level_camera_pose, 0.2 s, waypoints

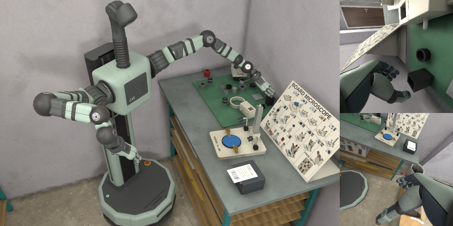R -214 955 885, -32 88 36, 93 36 -3, 81, tips 13 -10 103, 18 89 104, 3 90 105, -11 90 102. L 534 1116 1495, 67 73 15, -24 2 97, 46, tips 13 -10 104, 17 -68 105, 3 -69 105, -10 -69 102. Base. Camera 1209, -2 64 77, 100 4 0
R447739471468588536593536497081t500500500i500500500m500500500r500500500 L634779624567573515476502597046t500500500i500500500m500500500r500500500 B500500500

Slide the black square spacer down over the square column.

R446739471468588536593536497081 L635780626569571515478500598046
